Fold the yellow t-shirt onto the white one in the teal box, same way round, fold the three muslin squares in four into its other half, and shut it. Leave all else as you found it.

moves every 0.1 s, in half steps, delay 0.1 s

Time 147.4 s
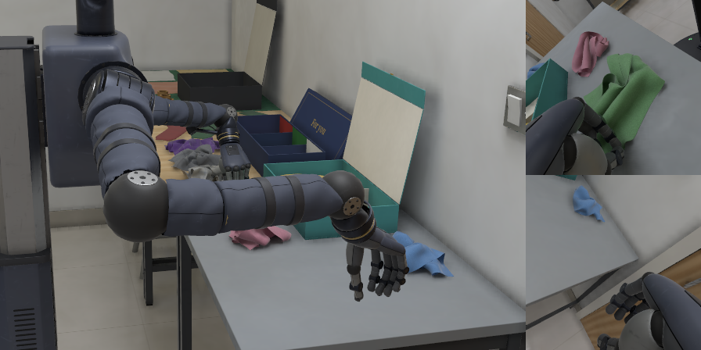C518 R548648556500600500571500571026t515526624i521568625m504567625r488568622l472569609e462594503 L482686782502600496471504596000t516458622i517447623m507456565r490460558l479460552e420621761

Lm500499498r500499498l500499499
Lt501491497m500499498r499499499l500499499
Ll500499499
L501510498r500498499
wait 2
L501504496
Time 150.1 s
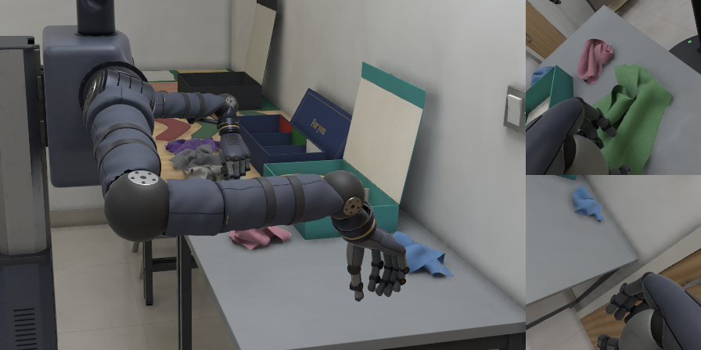C518 R548648557500600500571500571026t515526624i521568625m504567625r488568622l472569609e462594503 L482678780501600497471503596025t515481624i515426626m506456574r490460566l479461559e415618763

L499502502
L498502501
L498500501
L498500501
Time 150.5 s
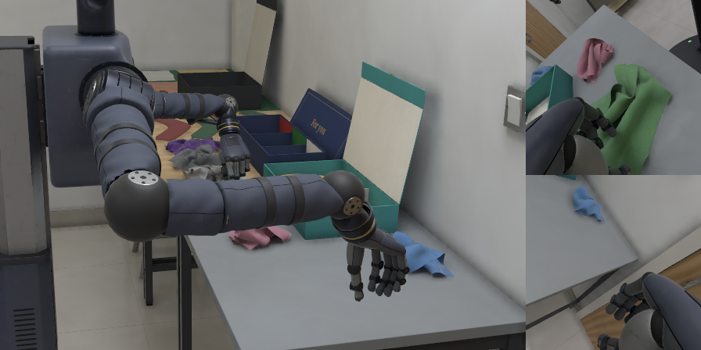C518 R548648557500600500571500571026t515526624i521568625m504567625r488568622l472569609e462594503 L482679781501600497471503596025t515481624i515426626m506456574r490460566l479461559e415618763

L499500502
hold
hold
L500504500
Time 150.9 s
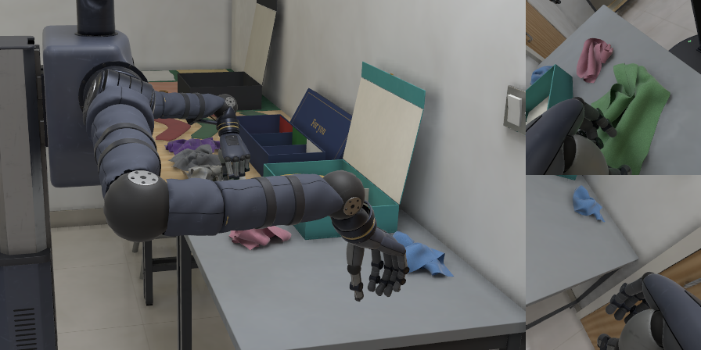C518 R548648557500600500571500571026t515526624i521568625m504567625r488568622l472569609e462594503 L482679781501600497471503596025t515481624i515426626m506456574r490460566l479461559e415618763

L500508500502500501500
L500514500
L501518498
L501520498502502501500
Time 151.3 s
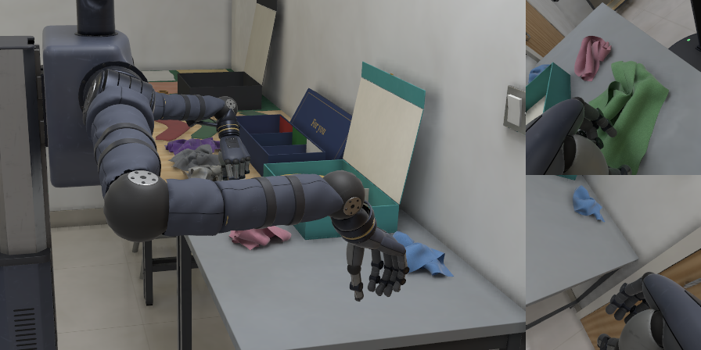C518 R548648557500600500571500571026t515526624i521568625m504567625r488568622l472569609e462594503 L482682781501600498471502596025t515481624i515426626m506456574r490460566l479461559e416619763

L500520500
L500516500
L500510500
L500506500
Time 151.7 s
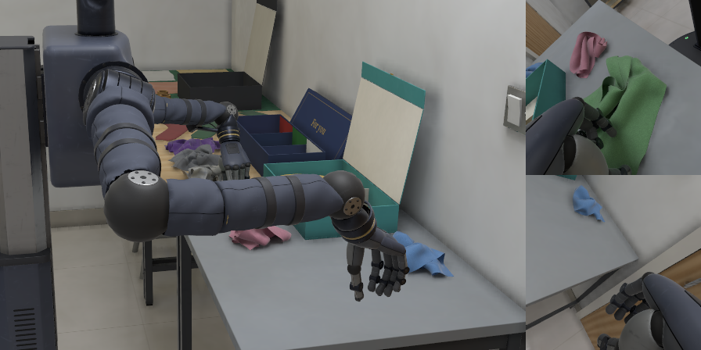C518 R548648557500600500571500571026t515526624i521568625m504567625r488568622l472569609e462594503 L482685781500600499472501596025t515481624i515426626m506456574r490460566l479461559e417621762

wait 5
L500502500
L500506500
hold
L498506499
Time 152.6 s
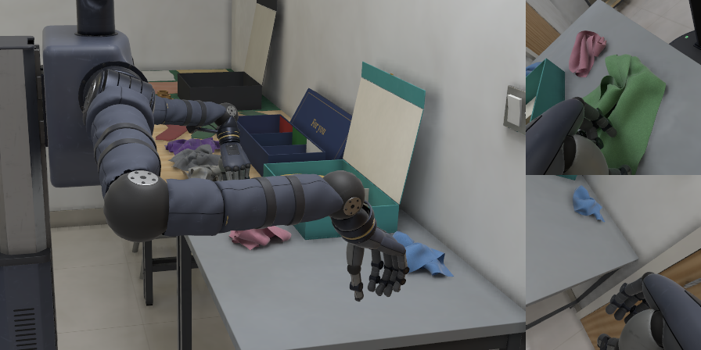C518 R548648556500600500571500571026t515526624i521568625m504567625r488568622l472569609e462594503 L482685781501600499472501596025t515481624i515426626m506456574r490460566l479461559e418621762

L500508500
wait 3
L500510500i499500499
Lt500499500i499501499
Lt500493499i500508499m500500499r500500499l500500499
L498508499t501486498i502514498m500500497r500500497l500500497
Lt501482497i502516497m500500497
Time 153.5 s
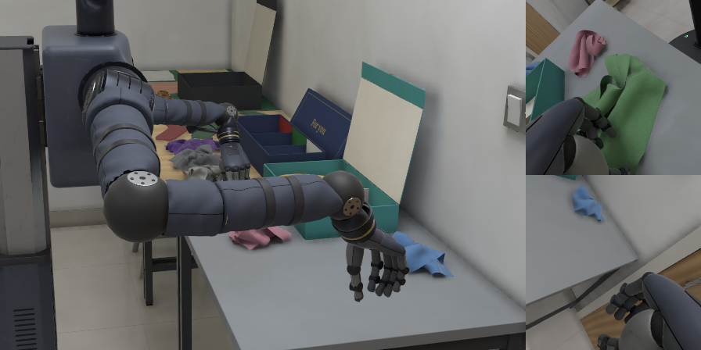C518 R548648556500600500571500571026t515526624i521568625m504567625r488568622l472569609e462594503 L482686781501600500471500596021t515479624i515430625m506457573r490460565l479461559e417621762

L501508498t502484497i502513497m500500497r500500497l501499497
L501508498t501490498m500500497r500500497
Lt500498500i500501500m500500497r500500497l501499498
L501506498t499502502i499497502m500500497r500500497l500500498
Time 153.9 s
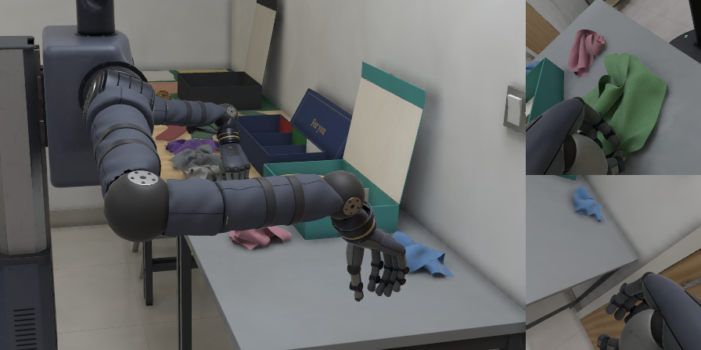C518 R548648556500600500571500571026t515526624i521568625m504567625r488568622l472569609e462594503 L482686781500600499471501596000t516462621i517445622m506457569r490460561l479460555e418621762

L501508498t499504502i498496502m500500497l500500498
Lt499505502i499496502m500499498r499499498l500499498
Lr499499500l500499500
Lt499507502i499494502m500500502r500500501l500500502
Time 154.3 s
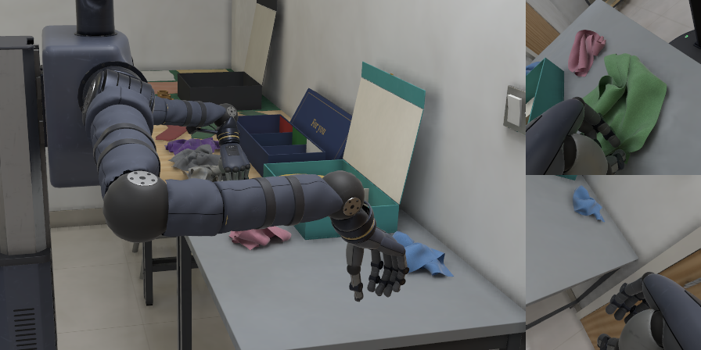C518 R548648556500600500571500571026t515526624i521568625m504567625r488568622l472569609e462594503 L482686781501600499471501596000t516463622i517443623m506456565r490459558l479459553e418621762

Lt499510502i499491502m500499504r500500502
Lt499512502i499489502m500499505r500501506l501502504
Lt499512502i499489502m500500504l500501503
L500510500t499511502i499490502r500500504
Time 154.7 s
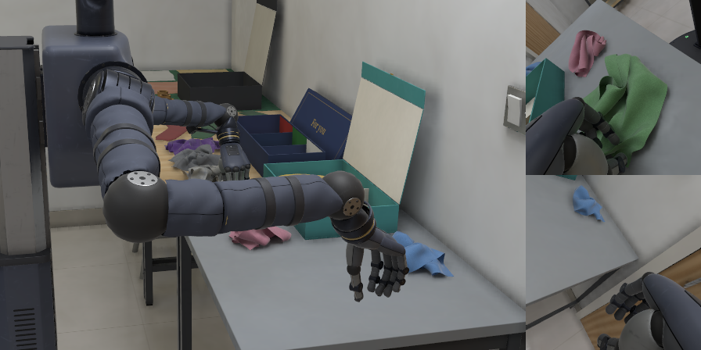C518 R548648556500600500571500571026t515526624i521568625m504567625r488568622l472569609e462594503 L482686781501600499471501596008t516469623i516437624m506455571r490460564l479460557e418621762

Lt499510502i498491502m500500502l500500502
L498510499t499510502i498491502m500500502r500500501
L498510501t499503501i499496501m500501503r500500501l501501502
L499510502t500494499i500504499m500501501r500499500l501500500
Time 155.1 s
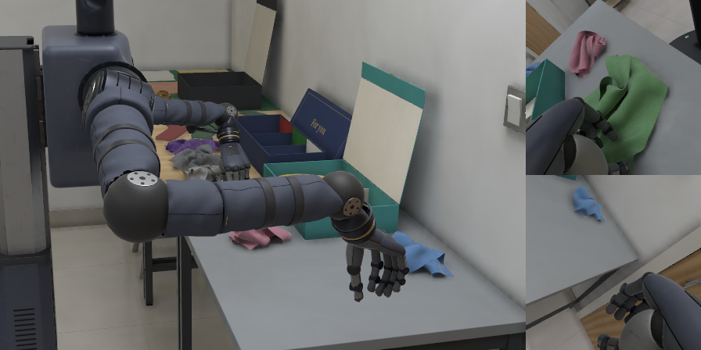C518 R548648556500600500571500571026t515526624i521568625m504567625r488568622l472569609e462594503 L482685781501600499472501596015t515474624i515432626m506456573r490460566l479461559e418621762

Lt501488498i502511498m500500497r500500497l500500498
Lt501486497i502514497m500500497l501500497
Lt501486496i501512496m500500497r500500497l501500497
Lt501489497i501509497m500500497r500500497
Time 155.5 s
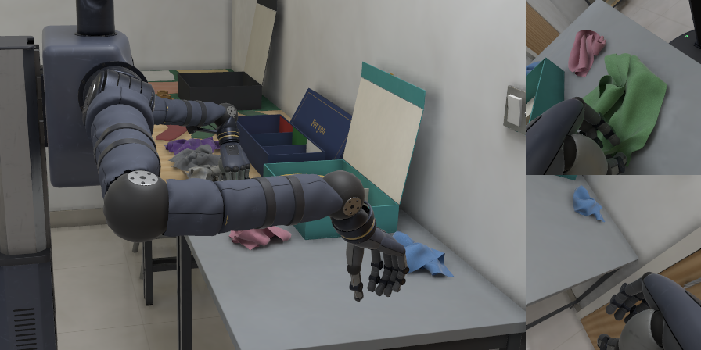C518 R548648557500600500571500571026t515526624i521568625m504567625r488568622l472569609e462594503 L482686781501600499471501596000t516461622i517445622m507456571r490460563l479461556e418621762

Lt500496499i500502499m500500497r500500497l500500498
Lt500499501i500499501m500500497r500500497l500500498
Lt500501501i500497501m500500497r500500497l500500498
Lt500502502i499496502m500500497r500499498l500499498
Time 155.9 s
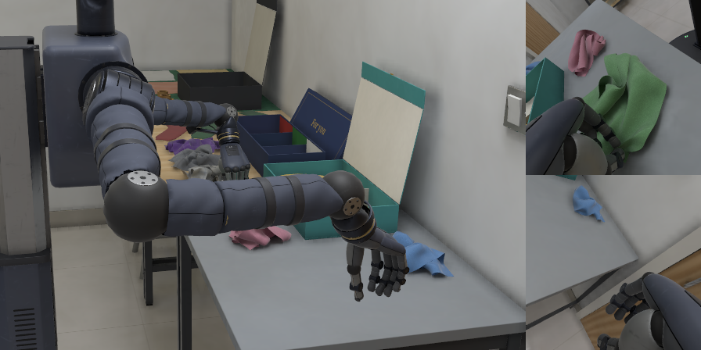C518 R548648556500600500571500571026t515526624i521568625m504567625r488568622l472569609e462594503 L482686781501600499471501596000t516460622i517445623m507456567r490460559l479460554e418621762

Lt500503501m500500499l500499499
Lt499504501i499497501m500500501r499498501l500499501
Lt500501501i500499501m500500503r499499503l500500503
Lt500496499i501504499r500500502l500500502
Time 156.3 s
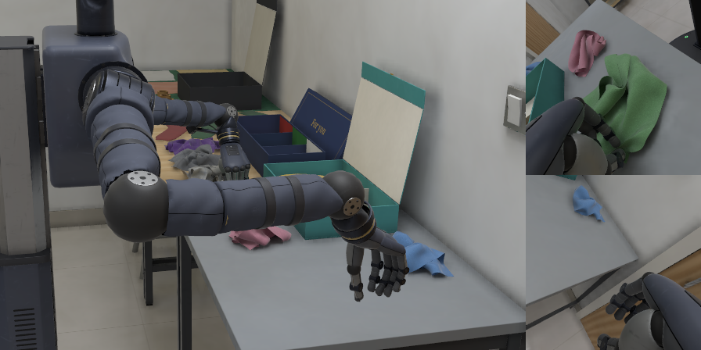C518 R548648556500600500571500571026t515526624i521568625m504567625r488568622l472569609e462594503 L482686781501600499472501596000t516461622i516444624m507456567r490459560l479459554e418621762

Lt501490497i502510497m500499500r500500499l500500499
Lt501488496i502511496m500500497r500499497
Ll500499498
Li501510496m500500497r500499498l500499498
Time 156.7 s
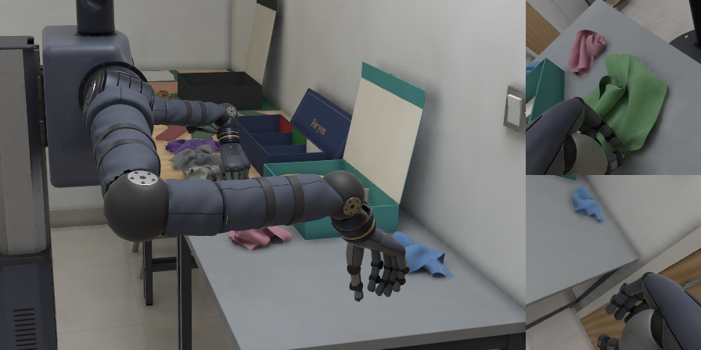C518 R548648556500600500571500571026t515526624i521568625m504567625r488568622l472569609e462594503 L482686781501600499471501596000t516460623i517446623m507456566r490458558l478459553e418621762

Lt501488496r500499498
Lm500499498
hold
Li502511496
Ll500500499
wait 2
Lt501487495
hold
L501502496
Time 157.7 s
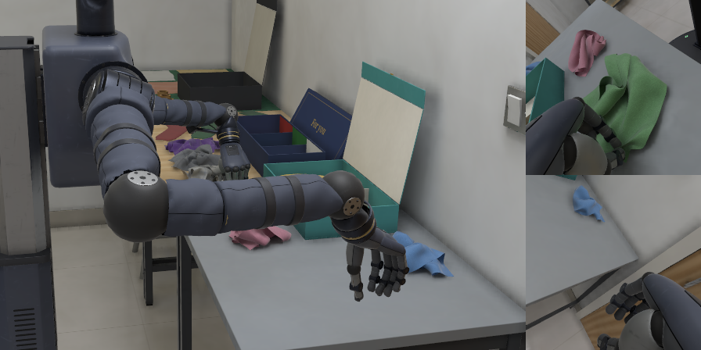C518 R548648556500600500571500571026t515526624i521568625m504567625r488568622l472569609e462594503 L482686781501600499471501596000t516459623i517446624m507455563r490457556l478458551e418621762

L499498496
L501488496
L501476496
L500470494i502512495
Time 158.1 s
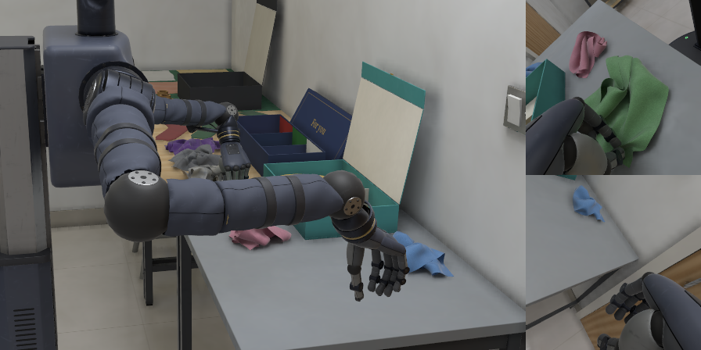C518 R548648557500600500571500571026t515526624i521568625m504567625r488568622l472569609e462594503 L482683780500600499472501596000t516459623i517446624m507455563r490457556l478458551e416620762

L500472494
L502474494498500501500
L501472496
L501472496
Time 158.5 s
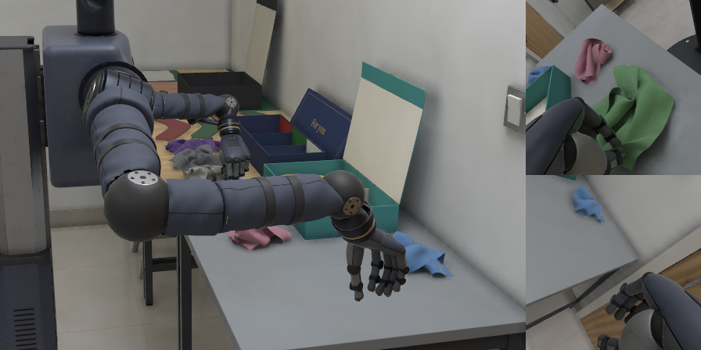C518 R548648557500600500571500571026t515526624i521568625m504567625r488568622l472569609e462594503 L482677779500600498472502596000t516459623i517446624m507455563r490457556l478458551e415618763

L502472494
L502476494
L501482496
hold
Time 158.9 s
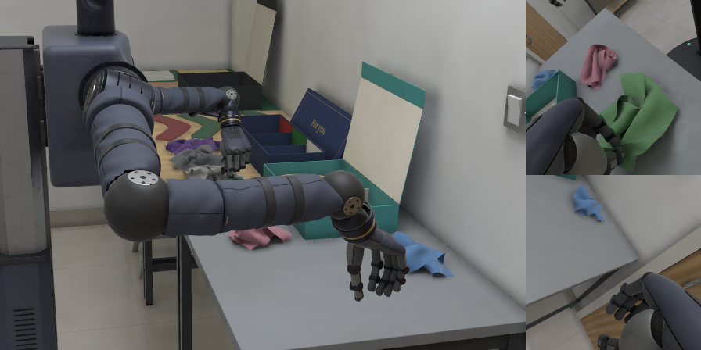C518 R548648556500600500571500571026t515526624i521568625m504567625r488568622l472569609e462594503 L483672778500600498471502596000t516458623i516446624m507455563r490457556l478458551e413617764

L500496500
hold
hold
hold
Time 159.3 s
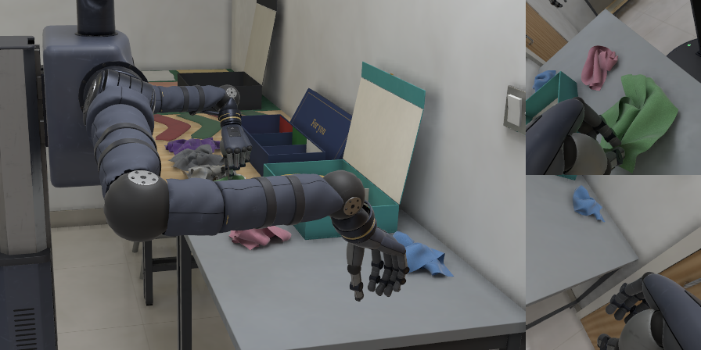C518 R548648557500600500571500571026t515526624i521568625m504567625r488568622l472569609e462594503 L483672778500600498472502596000t516458623i516446624m507455563r490457556l478458551e413616764

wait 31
L499482496496498499500
L501462490495496496500
L503438482491494495500
L503422476487492496500
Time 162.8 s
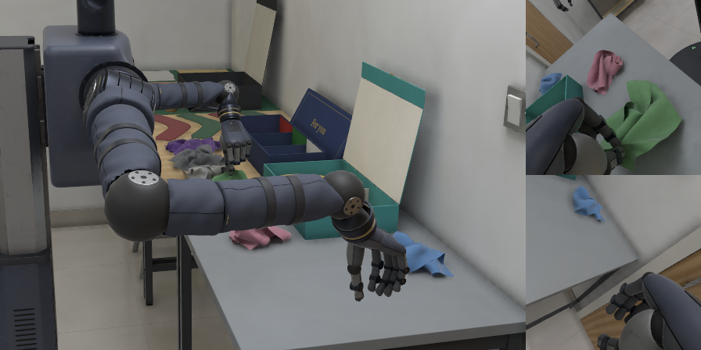C518 R548648557500600500571500571026t515526624i521568625m504567625r488568622l472569609e462594503 L483664776502600494469506595000t516458623i516446624m507455563r490457556l478458551e411614765

L503412476487492496500
L503412478487492494500
L503412478485492493500e480470511
L502414480485490495500
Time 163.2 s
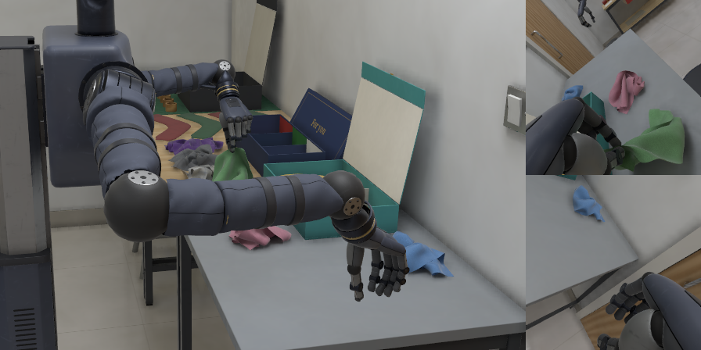C518 R548648557500600500571500571026t515526624i521568625m504567625r488568622l472569609e462594503 L484646771507599485464516592000t516458623i516446624m507455563r490457556l478458551e406609767

L504412480483490493500
L503410482483488493500
L503408484484486491500
L503408484482486490500
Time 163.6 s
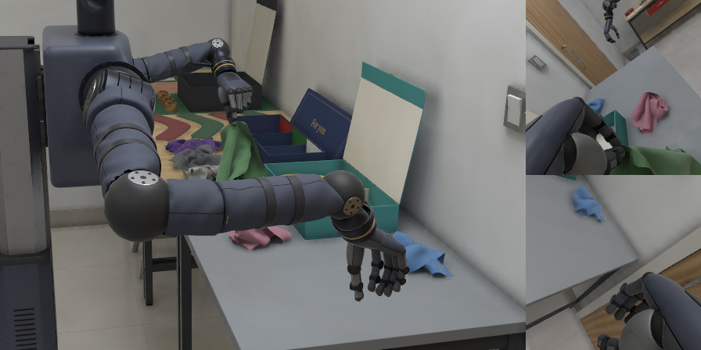C518 R548648557500600500571500571026t515526624i521568625m504567625r488568622l472569609e462594503 L485626766514596475457529586000t516458623i516446624m507455563r490457556l478458551e403604768

L503408484482486490500
L503410484482486490500e489490501
L503418482482486490500
L505422476484486491500
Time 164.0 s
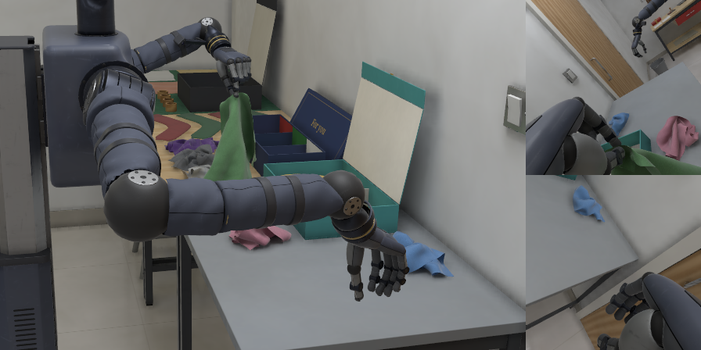C518 R548648557500600500571500571026t515526624i521568625m504567625r488568622l472569609e462594503 L486607762524591465451542576000t516458623i516446624m507455563r490457556l478458551e401602769

L508426467486488492500
L512426460490488493500
L518426449490488493500
L522426440490490493500e500480506
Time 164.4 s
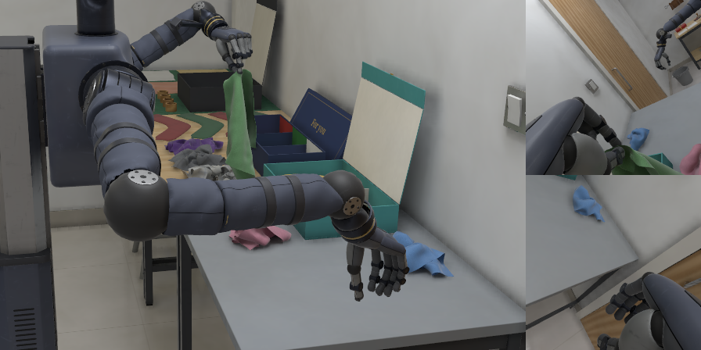C518 R548648557500600500571500571026t515526624i521568625m504567625r488568622l472569609e462594503 L489591754532586460447551568000t516458623i516446624m507455563r490457556l478458551e401603769

L525432430492490493500
L526440427492488493500
L530452423490488491500
L531464424490490491500
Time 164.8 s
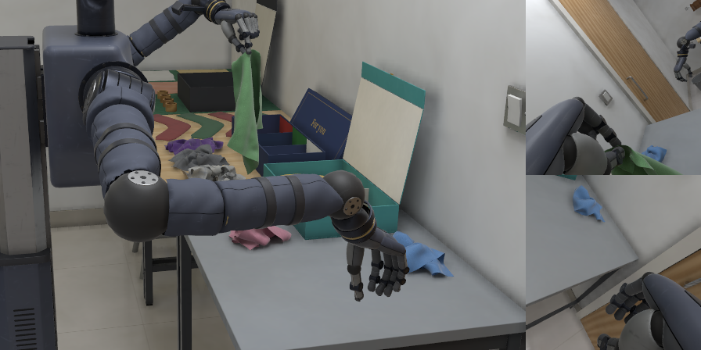C518 R548648557500600500571500571026t515526624i521568625m504567625r488568622l472569609e462594503 L495578738539582458445558560000t516458623i516446624m507455563r490457556l478458551e401598770

L530480423494492494500e498474506
L529492425497492497500e496460507
L527500431e491444508
L524500436e488410507
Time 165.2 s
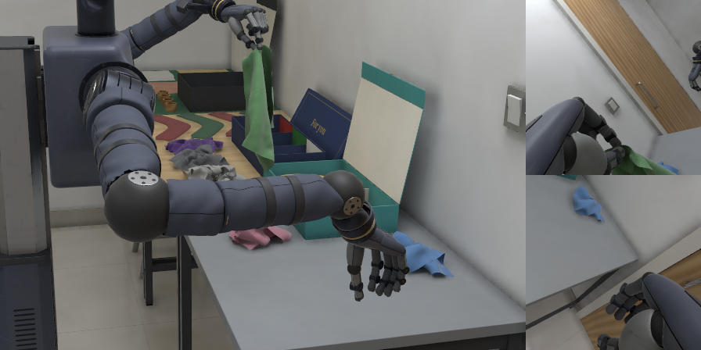C518 R548648557500600500571500571026t515526624i521568625m504567625r488568622l472569609e462594503 L501575722543580457443561556000t516458623i516446624m507455563r490457556l478458551e400588772

L523500438500496500500e476360497
L529502433502494501500e491344487
L534506423502494501500e523378486
L536508415502496501500e547416489
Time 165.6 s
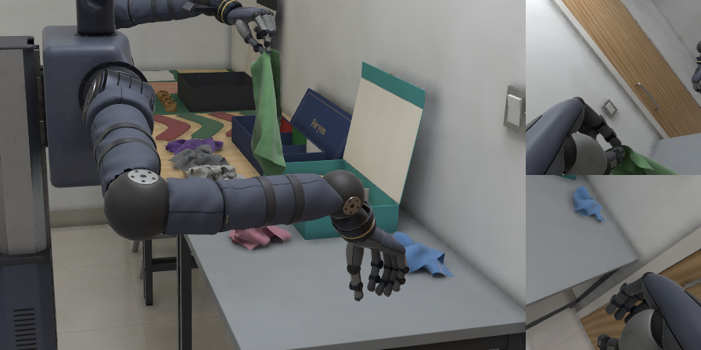C518 R548648557500600500571500571026t515526624i521568625m504567625r488568622l472569609e462594503 L506575708544580460441559555000t516458623i516446624m507455563r490457556l478458551e400560770

L536508415502496501500e558430488
L534508414500496500500e568432481
L534508410500496500500e573424472
L534510408502496501500e580410455
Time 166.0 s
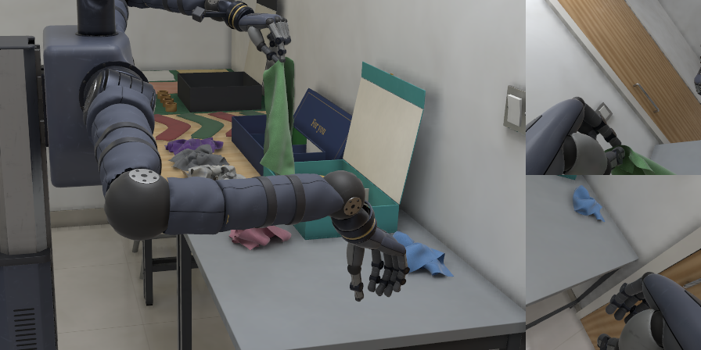C518 R548648557500600500571501571026t515526624i521568625m504567625r488568622l472569609e462593503 L514577689543581461439558553000t516458623i516446624m507455563r490457556l478458551e414544766

L533510412502496501500
L526510428
L516508453
L508504480
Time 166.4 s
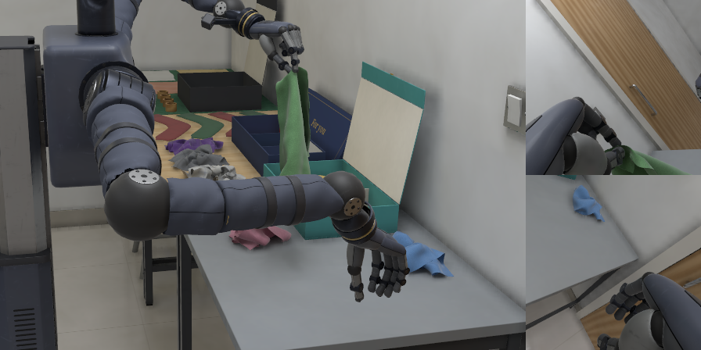C518 R548649556500600500571500571026t515526624i521568625m504567625r488568622l472569609e462593503 L519579674543582463437557553000t516458623i516446624m507455563r490457556l478458551e427527754

hold
hold
hold
hold
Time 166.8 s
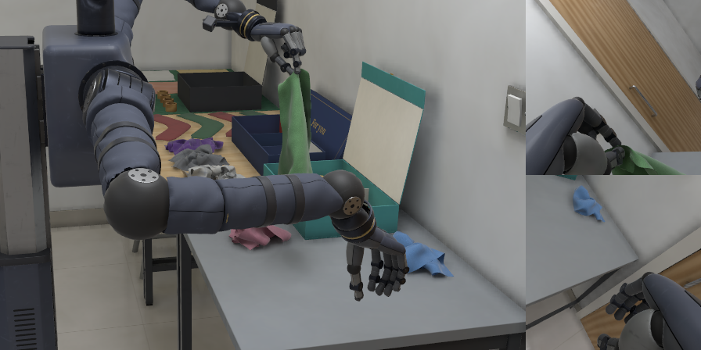C518 R548648557500600500571500571026t515526624i521568625m504567625r488568622l472569609e462593503 L520579674544582463437558553000t516458623i516446624m507455563r490457556l478458551e428526753

hold
hold
hold
hold
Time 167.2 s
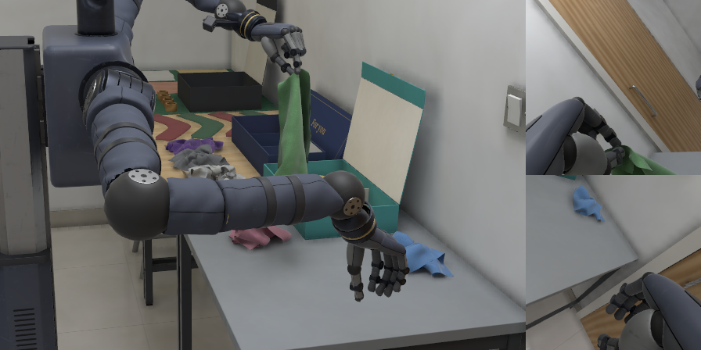C518 R548648557500600500571500571026t515526624i521568625m504567625r488568622l472569609e462593503 L520579673544582463437557553000t516458623i516446624m507455563r490457556l478458551e428527753

hold
hold
hold
hold
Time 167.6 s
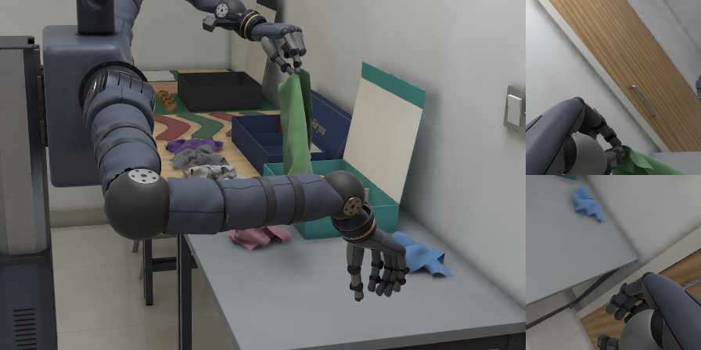C518 R548648556500600500571500571026t515526624i521568625m504567625r488568622l472569609e462593503 L520579673544582463437557553000t516458623i516446624m507455563r490457556l478458551e428527753

hold
hold
hold
hold
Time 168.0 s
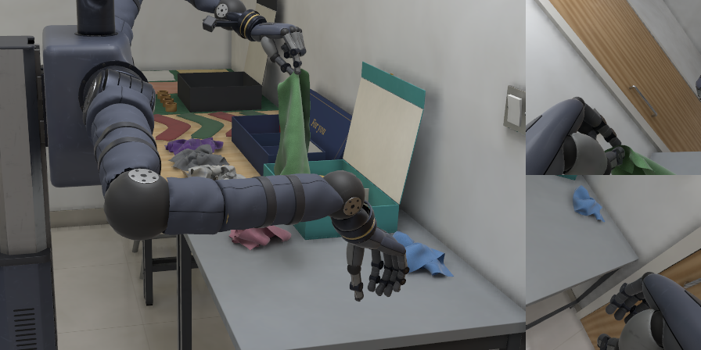C518 R548648557500600500571500571026t515526624i521568625m504567625r488568622l472569609e462593503 L520579674544582463437557553000t516458623i516446624m507455563r490457556l478458551e428527753

hold
hold
hold
hold
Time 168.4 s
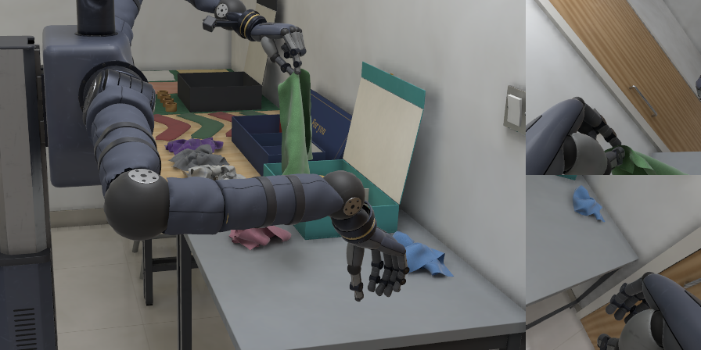C518 R548648557500600500571500571026t515526624i521568625m504567625r488568622l472569609e462593503 L520579673544582463437557553000t516458623i516446624m507455563r490457556l478458551e428527753

hold
hold
hold
hold
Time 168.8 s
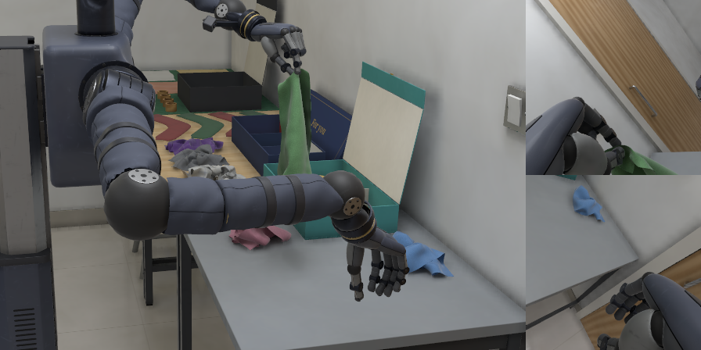C518 R548648557500600500571500571026t515526624i521568625m504567625r488568622l472569609e462593503 L520579673544582463437557553000t516458623i516446624m507455563r490457556l478458551e428527753

hold
hold
hold
hold
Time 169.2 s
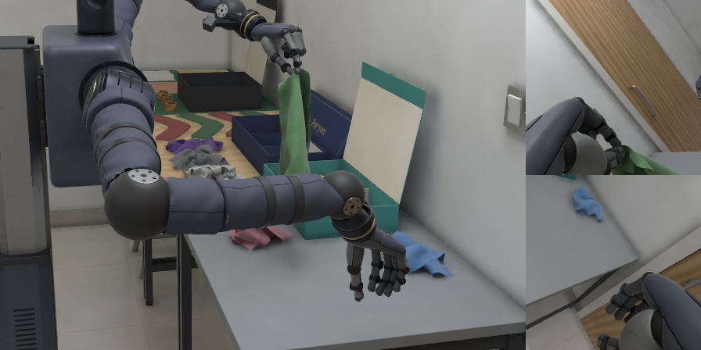C518 R548648557500600500571500571026t515526624i521568625m504567625r488568622l472569609e462593503 L520579673544582463437557553000t516458623i516446624m507455563r490457556l478458551e428527753

hold
hold
hold
hold
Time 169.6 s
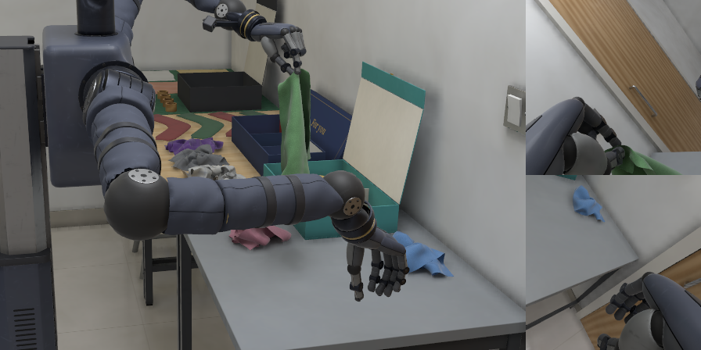C518 R548648557500600500571500571026t515526624i521568625m504567625r488568622l472569609e462593503 L520579673544582463437557553000t516458623i516446624m507455563r490457556l478458551e428527753

hold
hold
hold
hold
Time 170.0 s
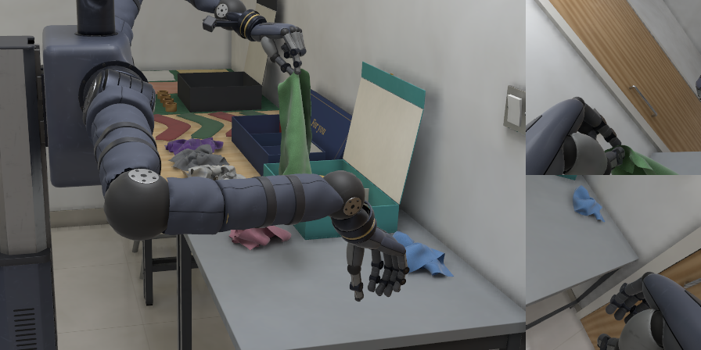C518 R548648557500600500571500571026t515526624i521568625m504567625r488568622l472569609e462593503 L520579673544582463437557553000t516458623i516446624m507455563r490457556l478458551e428527753

hold
hold
hold
hold
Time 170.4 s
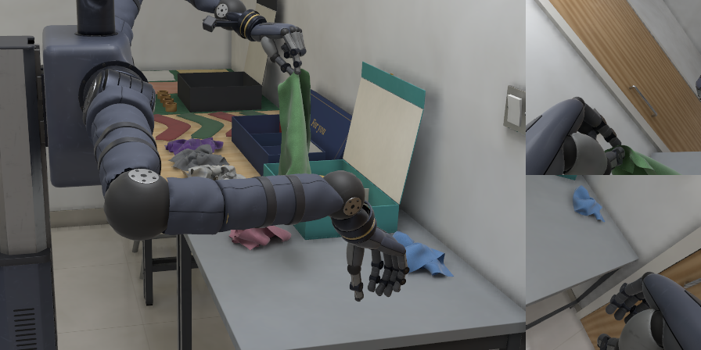C518 R548648557500600500571500571026t515526624i521568625m504567625r488568622l472569609e462593503 L520579673544582463437557553000t516458623i516446624m507455563r490457556l478458551e428527753

hold
hold
hold
hold
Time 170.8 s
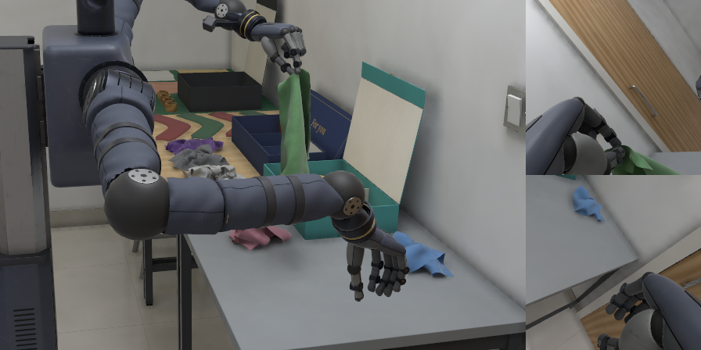C518 R548648557500600500571500571026t515526624i521568625m504567625r488568622l472569609e462593503 L520579673544582463437557553000t516458623i516446624m507455563r490457556l478458551e428527753

hold
hold
hold
hold
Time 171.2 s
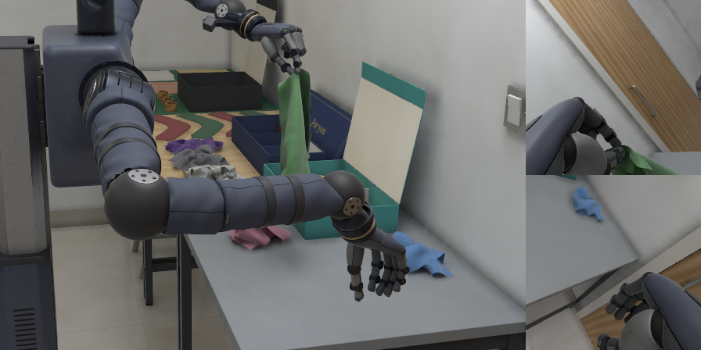C518 R548648557500600500571500571026t515526624i521568625m504567625r488568622l472569609e462593503 L520579673544582463437557553000t516458623i516446624m507455563r490457556l478458551e428527753

hold
hold
hold
hold
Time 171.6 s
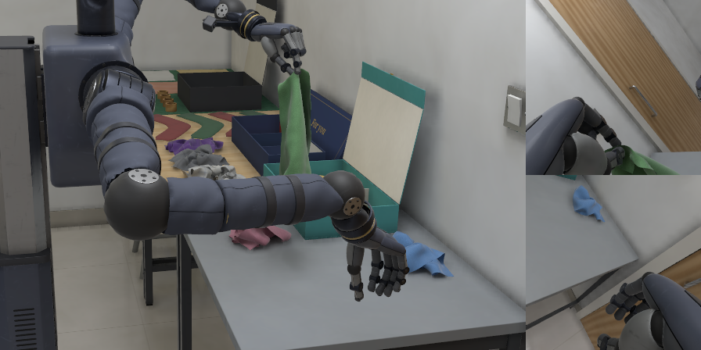C518 R548648557500600500571500571026t515526624i521568625m504567625r488568622l472569609e462593503 L520579673544582463437557553000t516458623i516446624m507455563r490457556l478458551e428527753

hold
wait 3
L498498506500498500500
L497496516500496500500
L496492526500494500500
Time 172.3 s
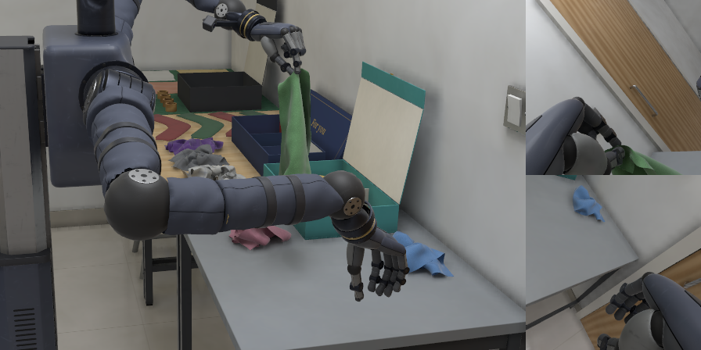C518 R548648556500600500571500571026t515526624i521568625m504567625r488568622l472569609e462593503 L520578675544582464437557552000t516458623i516446624m507455563r490457556l478458551e426526754

L495490538500494500500
L493488550502492501500
L493488558502488501500
L489488564501486502500
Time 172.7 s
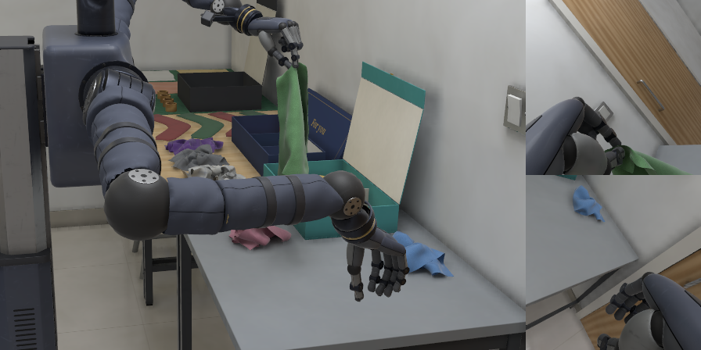C518 R548648557500600500571500571026t515526624i521568625m504567625r488568622l472569609e462593503 L518576685547582467433557548000t516458623i516446624m507455563r490457556l478458551e418529757

L484488566501486502500e442528520
L483490570502486501500e441536522
L482494574502484501500e440536517
L478496573501484502500e442538514
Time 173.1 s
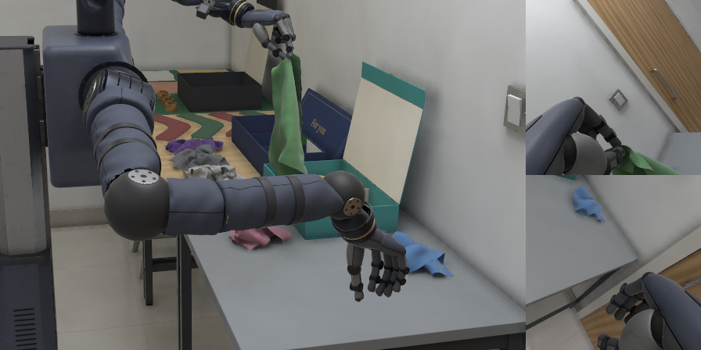C518 R548648557500600500571500571026t515526624i521568625m504567625r488568622l472569609e462593503 L515574700549583472428556541000t516458623i516446624m507455563r490457556l478458551e405536761

L477500568501484502500e443542514
L478506566501484502500e450546514
L479514563501482502500e456554516
L480520559501482502500e464564516
